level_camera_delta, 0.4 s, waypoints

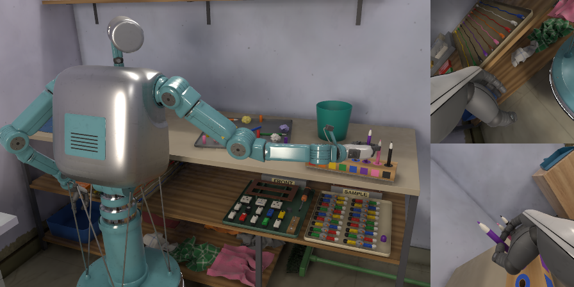R 540 585 1356, 61 12 79, 79 4 -62, 0, tips 18 35 106, 20 55 108, 6 45 63. L -676 978 1634, -10 97 -24, -39 -26 -89, 46, tips 15 -16 124, 21 -77 125, 4 -77 125. Base. Camera 1456, -1 38 93, 100 4 0

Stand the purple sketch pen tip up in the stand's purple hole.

R500506500500500500500t502512494i501486491m500500500 L500500500500500500501t500500500i500500500m500500500 B500500500
